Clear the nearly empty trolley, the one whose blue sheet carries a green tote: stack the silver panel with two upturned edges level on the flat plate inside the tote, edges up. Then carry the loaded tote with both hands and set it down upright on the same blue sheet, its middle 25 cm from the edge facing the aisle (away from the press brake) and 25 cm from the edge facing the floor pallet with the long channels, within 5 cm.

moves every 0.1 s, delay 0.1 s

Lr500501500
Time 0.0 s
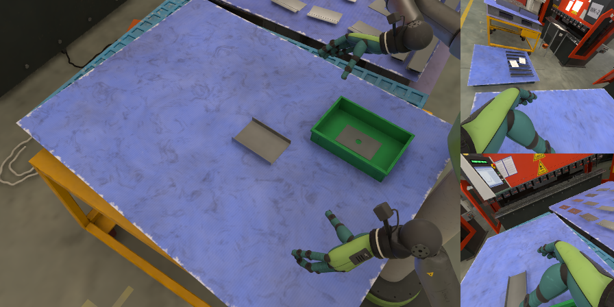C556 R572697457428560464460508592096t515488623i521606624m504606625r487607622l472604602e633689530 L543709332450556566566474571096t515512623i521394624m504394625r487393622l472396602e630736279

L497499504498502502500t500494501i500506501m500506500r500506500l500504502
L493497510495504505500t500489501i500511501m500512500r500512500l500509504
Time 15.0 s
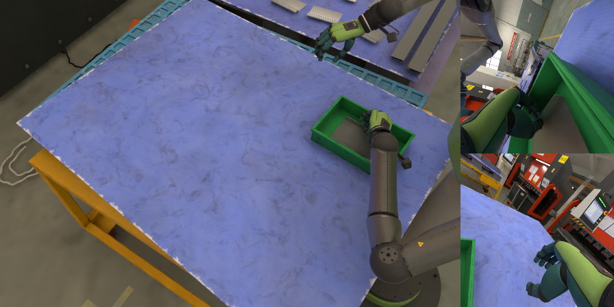C556 R579722487471596496406471483041t515519624i521575625m504575625r488576622l472578609e687687541 L611759446476583550439527426001t513460623i521445625m505443625r488454619l472447609e590724322

R518514475505488489500 L497471495499500500500t501514501i500484499m499487500r499478502l500483500
R519514476504488489500 L495463488497500501500t502518502i499482500m499486501r499475502l500484500
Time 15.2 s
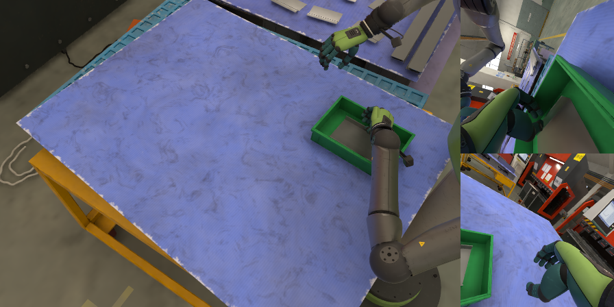C556 R583726482479598498406480474041t515519624i521575625m504575625r488576622l472578609e684688542 L610753445476583550439527426011t513465623i521439625m505438625r488448620l472441609e589722322

R520514476504487488500 L493460480495500503500t501514501m499489501l500486500
R521514477503487488500 L490470469493500505500r500491501l501491500
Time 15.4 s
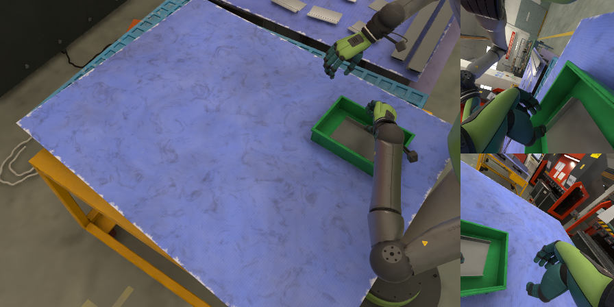C556 R589730475490600500408491462041t515519624i521575625m504575625r488576622l472578609e679689542 L608743440474585547438523425037t515478624i521426625m504427625r487428621l472428610e586712319

R522514477502488489500 L488482460491501506500i500499500
R523515478502488489500 L488494454491501505500r500498500e509473463
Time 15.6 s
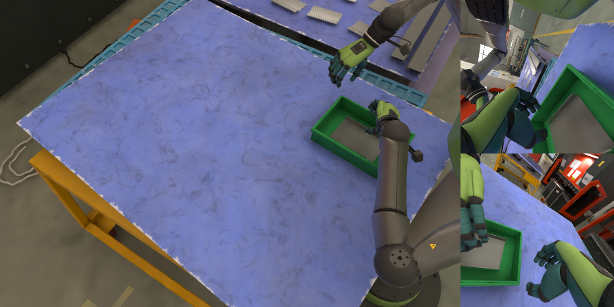C556 R594733470499600501412499453041t515519624i521575625m504575625r488576622l472578609e676689542 L606739431471586542437515424041t515481624i520424625m504425626r487425622l473423610e587705312

R523516480502488488500 L489502454491500505500e514480462
R520514485501490490500 L491506460493500504500e514488468
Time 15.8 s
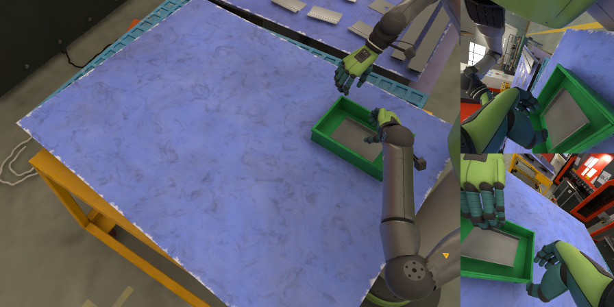C556 R598735467505600502415505447041t515519624i521575625m504575625r488576622l472578609e675690542 L603738423468587538436510424042t514481624i521425625m504425626r487425622l473423610e588702307

R516512490500492492500 L493505468494501503500
R511509495500494494500 L495504479495501502500
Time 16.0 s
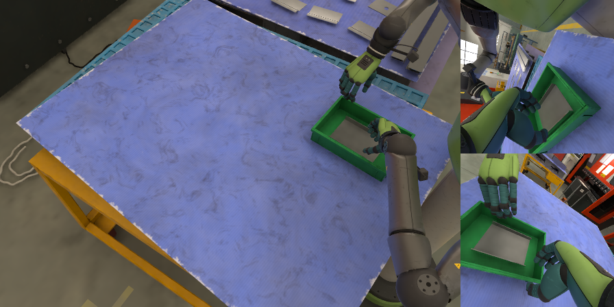C556 R604739464513599504421513440041t515519624i521575625m504575625r488576622l472578609e671691542 L601740413465588533436503423042t514481624i521425625m504425626r487424621l473423610e593699297

R507507498500496496500 L496503486497500502500
L498501493
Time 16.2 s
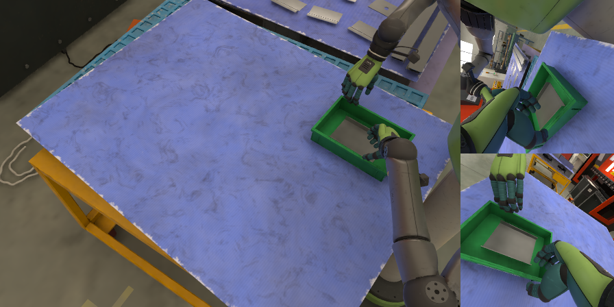C556 R606740463516599504423515438041t515519624i521575625m504575625r488576622l472578609e671691542 L600741410464588531436500424042t514481624i521425625m504425626r487424621l473423610e594698295

R501501500
R500500500
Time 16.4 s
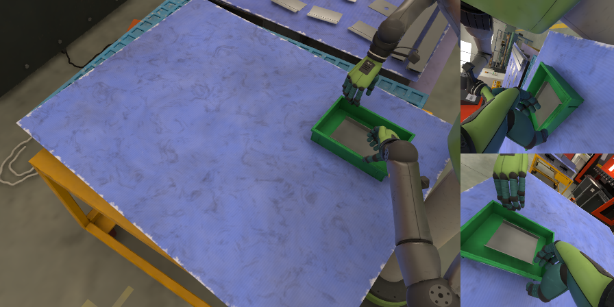C556 R606740463516599504424515437041t515519624i521575625m504575625r488576622l472578609e671691542 L600741409464588531436500423042t514481624i521425625m504425626r487424621l473423610e594698294

hold
R500501500t500503500i500498500m500497500r500497500l500497500 L500502500t501497500i500502500m500503500r500503500l500501500
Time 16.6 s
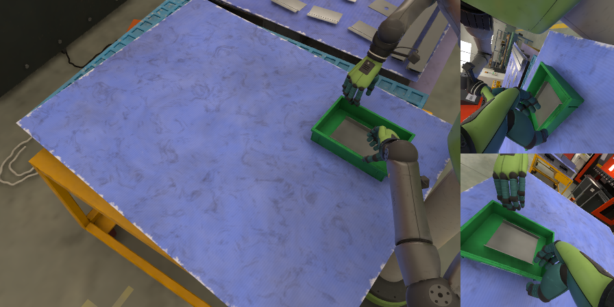C556 R606740463516599504423515438041t515519624i521575625m504575625r488576622l472578609e671691542 L600741410464588531436500423042t514481624i521425625m504425626r487424621l473423610e594698294

R502509500t500505500i500495500m500495500r500495500l500495500 L500509502t501495500i500504500m500506500r500505500l500503500
R504518501t500505500m500495500r500495500l500495500 L501517503t500495500i500504500
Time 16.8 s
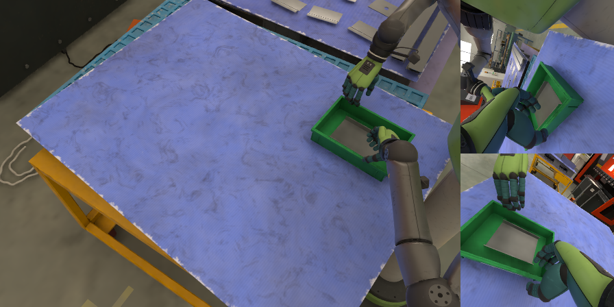C556 R606741463516599504423515438039t515520624i521574625m504573625r488574622l472576609e671691542 L600741410464588531436500423039t515480624i521426625m504426626r487426621l473423610e594698294

R504524501t500505500i500495500m500495500r500495500l500495500 L501524503t500496500i500504500m500506500r500505500l500503500
R503527500t500504500i500495500m500495500r500495500l500495500 L501527502t500496500i500504500m500506500r500505500l500504500
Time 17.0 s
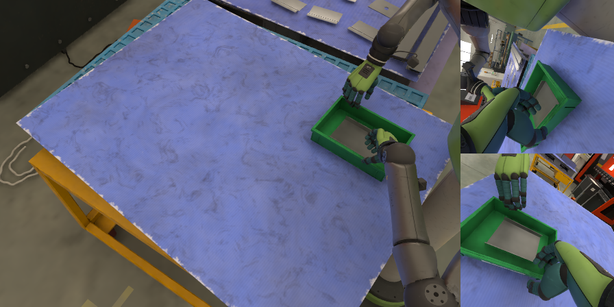C556 R607747463517599504423515438031t515524625i521570625m504569625r488570622l472572609e672692542 L600747411464588531436500423031t515476624i521429625m504431626r487430621l473426610e594702295

R502523500t500504500i500495500m500495500r500495500l500495500 L501523501t500496500i500504500m500506500r500505500
R501516500t500505500i500495500m500495500r500495500l500495500 L501516500t500496500i500504500m500506499r500505500l500504500
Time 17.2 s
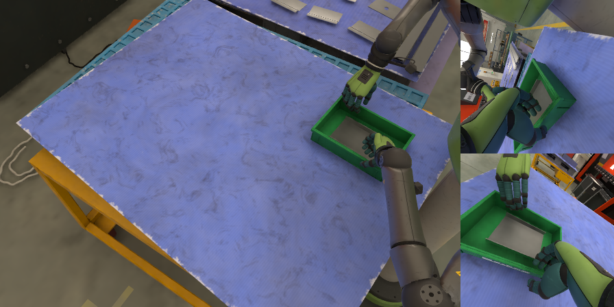C556 R608753463517599504423515437025t515526625i521566625m504566625r488567622l472569609e672693542 L601753411464588530436500423025t515474624i521432625m504435626r487433621l473428610e595705296

R500508500501500500500t500505500i500495500m500495500r500495500l500495500 L500508499t500496500i500504500m500506499r500505500l500504500
Rt500505500i500495500m500495500r500499500l500495500 Lt500496500i500504500m500505500r500505500l500504500
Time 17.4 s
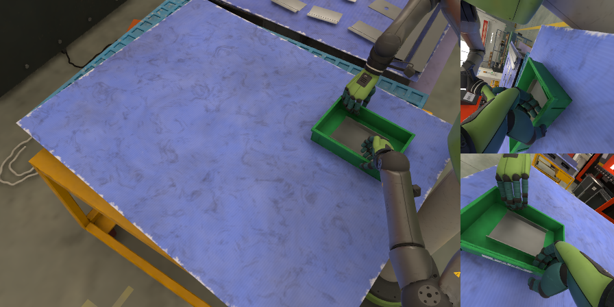C556 R608754463517599504424516437019t515530625i521563625m504563625r488565622l472566609e672694542 L601755411464588531436500423020t515472624i521434625m504439625r487436621l473431610e595706296

Rt500505500i500495500m500495500r500501500l501500500 Lt500496500i500504500m500504500r500505500l500505500
Rt500505500i500495500m500499500 Lt500496500i500504500m500504500r500505500l500505500
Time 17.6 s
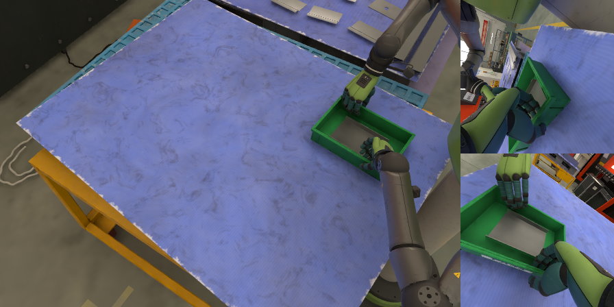C556 R608754463517599505424516437013t515532625i521560625m504561626r488565622l472564609e671694542 L601755411464588531436500423015t515469624i521437625m504442625r487439621l473433610e595706296

Rt500505500i500495500l500501500 Lt500496500i500504500m500505500r500505500l500506500
Rt500505500i500495500m500500499 Lt500496500i500504500m500505500r500505500l500506500
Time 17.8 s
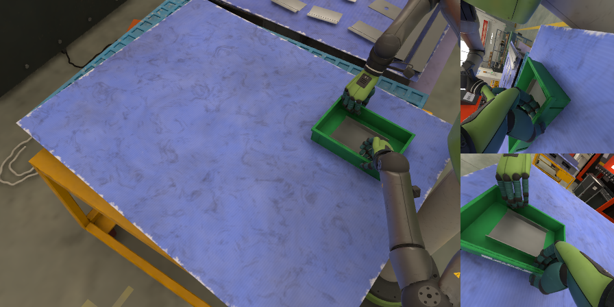C556 R608754463517599505424516437009t515535625i521558626m504561626r488565622l473566609e672694542 L601755411464588531436500423010t515467624i521439625m504444625r487443622l473437610e595706295

Rt500505500i500499500 Lt500495500i500504500m500505500r500505500l500506500
Rt500505500 Lt500495500i500505500r500505500l500506500
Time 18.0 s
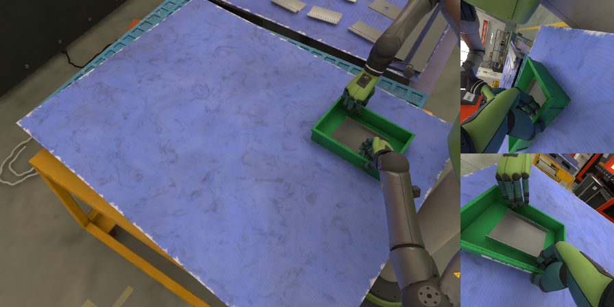C556 R608754463517599505424516438007t515538625i521557626m504561625r488565622l472565609e672694542 L601755411464588531436500423006t515465624i521441625m504447625r487445622l472440610e595706295

Ri500498499r500499500 Lt500499500i500505500m499500500l500506500
Rt501508497i500492498m500497499r500498499l500499500 Lt500500499i500505500m500500499
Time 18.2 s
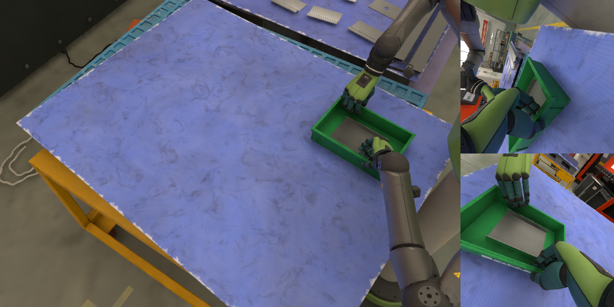C556 R608754463517598505424516438004t515541625i521558626m504562625r488565622l472565609e672694542 L601755411464588531436500423003t515464625i521444625m504447626r487447622l472444610e595706295

Rt502519491i499486495m500494498r500496499 Li500505500r500501500
Rt504530483i498480491m500490496r500495498l500498500 Lt501484495i500505497m501505498r501503499l500504499
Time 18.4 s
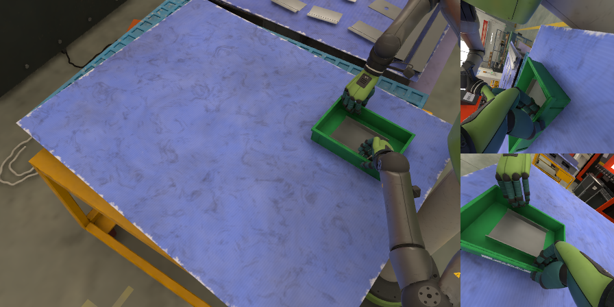C556 R608755463517598505424516438002t516542624i522557626m504561625r488564622l472565609e672694542 L601755411464588531436500423003t515465624i521447626m504447625r487448622l472447610e595706295

Rt504531482i498479490l500497499 Lt503472489i499511494m501508497r501505498
Ri500478490m501490496 Lt504463482i499516491m501511495r501506497
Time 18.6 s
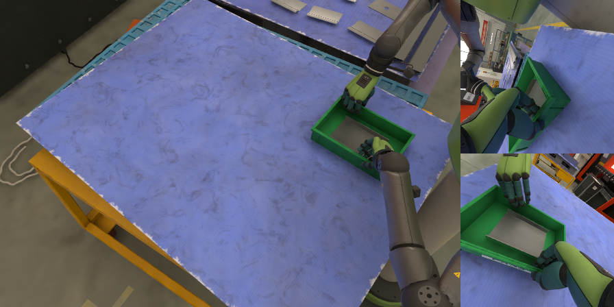C556 R608755463517598505424516437000t514543623i518556625m503560625r487563621l472564609e672694542 L601755411464588531436500424000t515462624i521448625m505448625r487448622l472449609e595706296

Rt506531483m501491496 Lt504466482r501507497
Lm500511494
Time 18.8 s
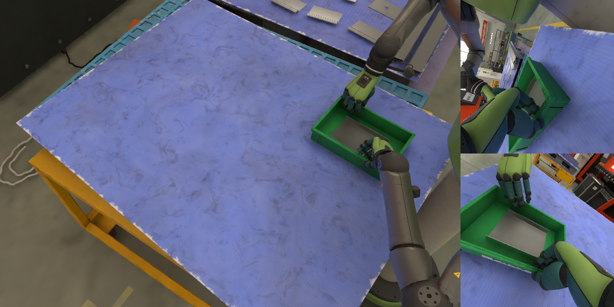C556 R608755463517598505424516437000t514543623i520555625m504559625r487563621l472564609e672694542 L601755411464588531435500424000t515461624i520448624m505448625r487448622l472450609e595706296

Rt506531483l500499500
Lt504467483
Lm499512494
hold
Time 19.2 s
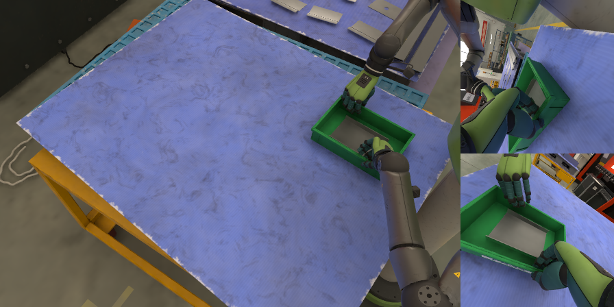C556 R608755463517598504424516437000t514543623i520555625m504559625r487563621l472564609e672694542 L601755411464588531435500424000t515461624i519448624m505448625r487448622l472450609e595706296

R500497501 L500497500
R500493500 L500493501
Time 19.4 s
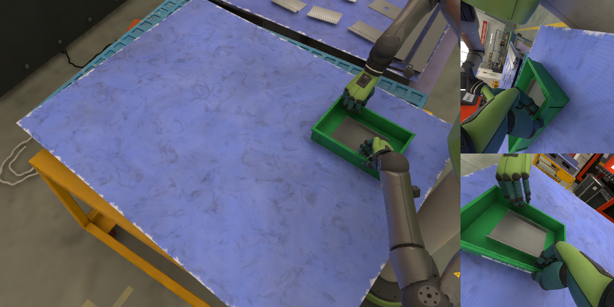C556 R608754463517598504424516437000t514543623i520555626m504559625r487563621l472564609e672694542 L601755411464588531435500424000t515461624i519448624m501448625r487448622l472450609e595706296

R499486499 L499486500500499500500
R499478498 L499478498
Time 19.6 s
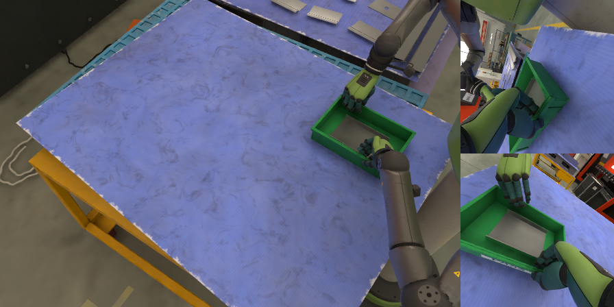C556 R608753463517598505424516437000t514543623i520555625m504559625r487563621l472564609e672694542 L601753411464588530435500424000t515461624i519448624m501448625r487448622l472450609e595706296

R496472493 L495472493
R490468486e477497498 L491467486e506478486
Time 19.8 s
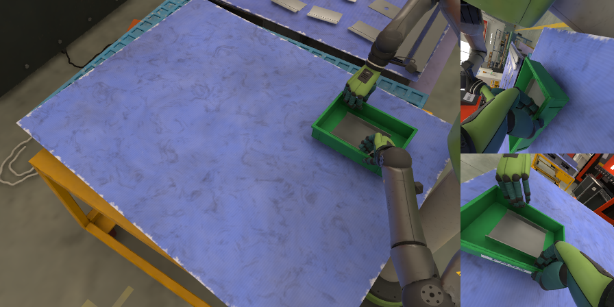C556 R607746462517599505424516437000t514543623i520555625m504559625r487563621l472564609e670693542 L600747410464588530435500424000t515461624i519448624m501448625r487448622l472450609e595702294

R482472476 L483471476e514480477
R475483466t507531483l499498500 L475482467e522489470
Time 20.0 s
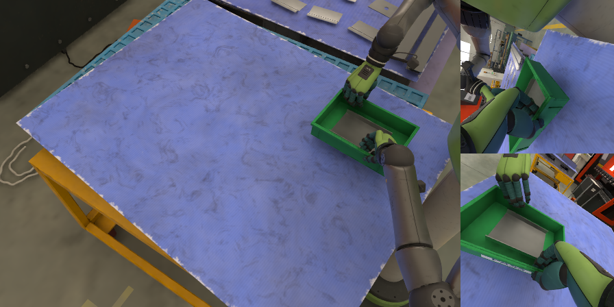C556 R604741459516599505424516437000t514543623i520555625m504559625r487563621l472564609e667692541 L597741406464588530435499424000t515461624i519448624m501448625r487448622l472450609e596699293

R470492460 L470492461e527496469
R469497458 L468496460e527499472
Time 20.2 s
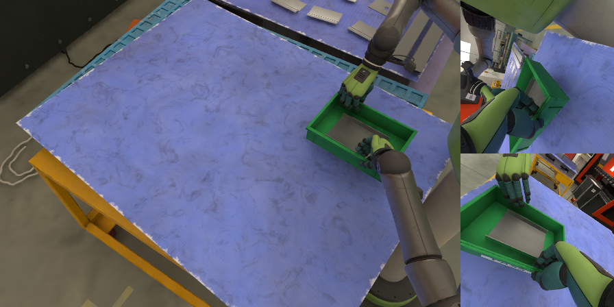C556 R598739451517598505424516437000t514543623i520555625m504559625r487563621l472564609e655694539 L591739398464588530436499424000t515461624i519448624m501448625r487448622l472450609e600696286

R469499458 L469498460e525500476
R469499458 L469498460e523500480
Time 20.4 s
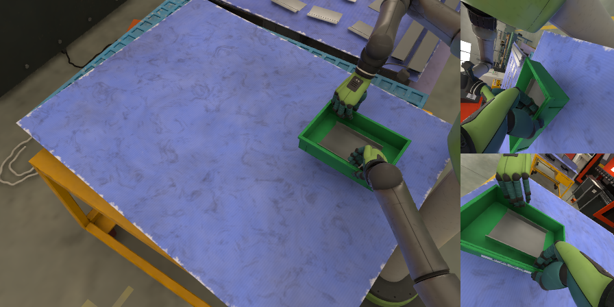C556 R591739442517598505424516437000t514543623i520555625m504559625r487562621l472564609e641695534 L584738389464588530436499423000t515461624i519448624m501448625r487448622l472450609e606696280

R469498458 L469499460501500500500e520500484
R469498458 L469499460e517500487
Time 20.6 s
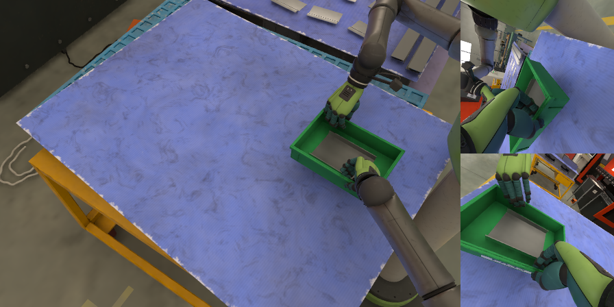C556 R583738431517598505424516437000t514543624i520555625m504559625r487562621l472564609e624697523 L576738378464588530435499424000t515461624i519448624m501448625r487448622l472450609e614696273

R469499457 L468499460e514499490
R469499458 L469498461t504467483i500515493m504512493r502508496e510499493
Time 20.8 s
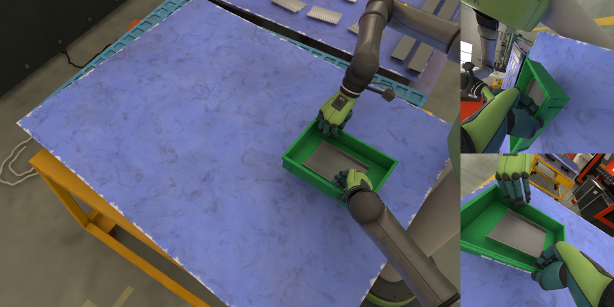C556 R577738424517598505424517438000t514543624i520555625m504559625r487562621l472563609e619697519 L570739371464588530435500424000t515461624i519448624m501448625r487448622l472450609e616696272

R469499458i500480491r500498500l500497500 L469498461e507500495
R469499457499500501500 L469499461e504500497
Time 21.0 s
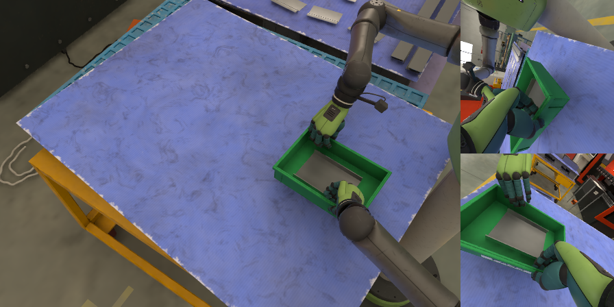C556 R569738413517598505424517437000t514543624i520555625m504559625r487562621l472563609e607697506 L562738360464588530435500424000t516462624i517450624m507450624r488449622l472450609e619696270

R469499458 L468499460t502465482m498509496r501505497e502499499
R469499459 L469499460i502513493e499500501
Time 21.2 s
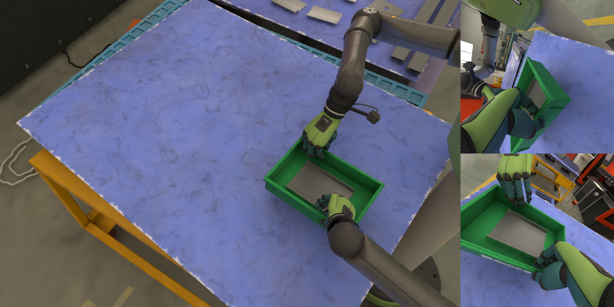C556 R562739404517598505424516437000t514542624i520555626m504559625r487562621l472563610e602697497 L555739351464588530436500424000t516462624i518450624m507449625r488449622l472450609e619696269

R468499458t508531483r500497499l500497499 L468499460i502514493m498509495e496500503
R468499457 L468500461m500510494e492500505
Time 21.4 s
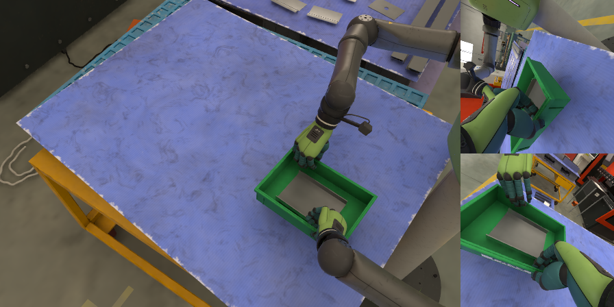C556 R557739397517598505424516437000t514542624i520555626m504559625r487562621l472562610e599697492 L550739344464588530436500424000t515462624i517449624m504449625r488449622l472450609e619696269

R471503461 L471504465501499500500e491502507
R475511466 L475511470e490504507
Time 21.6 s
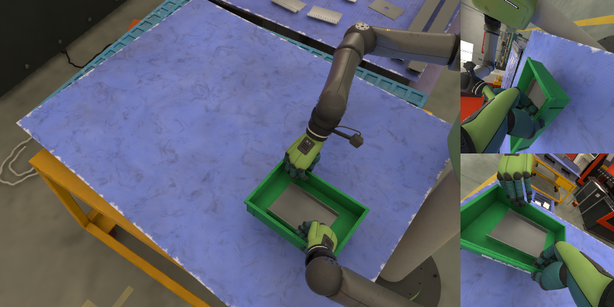C556 R550739388517598505424516437000t515542624i520554625m504558624r487561621l472562609e595697482 L543739335464588530436500423000t515462624i517449624m504449625r488449622l472450609e618696270

R481519474 L481519478e491506507
R488523484 L488523487e493508506
